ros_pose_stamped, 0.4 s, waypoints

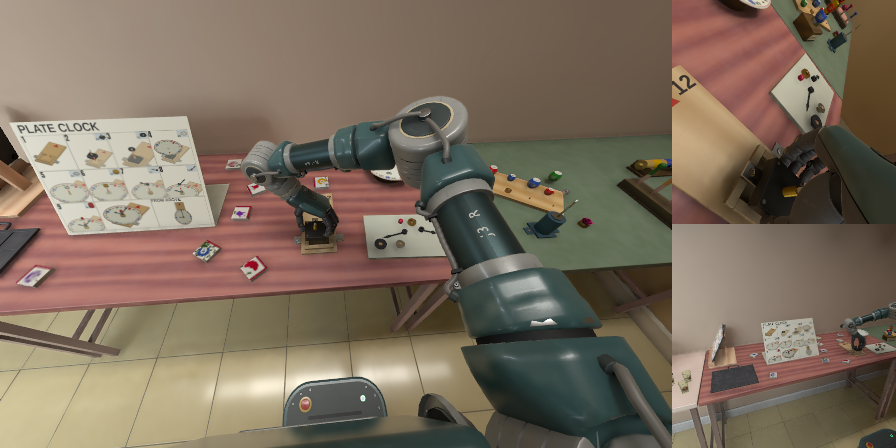R 507 19 50, -20 5 -98, 1 -100 -5, 50, tips 15 14 124, 21 79 126, 4 79 126, -13 77 121, -27 75 109. Base. Head -5 52. Camera 129 -6 541, 62 -5 -79, -8 -100 0
pose: {position: {x: 0.5070, y: 0.0190, z: 0.0504}, orientation: {x: -0.995, y: -0.006, z: 0.101, w: 0.026}}
gripper: {position: 0.0503}
thumb: {thumb_x: 0.0151, thumb_y: 0.0135, thumb_z: 0.1243}
index: {index_x: 0.0212, index_y: 0.0786, index_z: 0.1256}
middle: {middle_x: 0.0045, middle_y: 0.0790, middle_z: 0.1257}
ring: {ring_x: -0.0125, ring_y: 0.0773, ring_z: 0.1212}
little: {little_x: -0.0273, little_y: 0.0748, little_z: 0.1092}
base: {forward: 0.0000, left: 0.0000, turn_left: 0.000}
head: {pan: -0.082, tilt: 0.902}

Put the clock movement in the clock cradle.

pose: {position: {x: 0.5074, y: 0.0114, z: 0.0358}, orientation: {x: -0.995, y: -0.012, z: 0.091, w: 0.043}}
gripper: {position: 0.0356}
thumb: {thumb_x: 0.0166, thumb_y: 0.0435, thumb_z: 0.1181}
index: {index_x: 0.0204, index_y: 0.0624, index_z: 0.1231}
middle: {middle_x: 0.0048, middle_y: 0.0701, middle_z: 0.1240}
ring: {ring_x: -0.0125, ring_y: 0.0730, ring_z: 0.1208}
little: {little_x: -0.0272, little_y: 0.0747, little_z: 0.1092}
base: {forward: 0.0000, left: 0.0001, turn_left: 0.000}
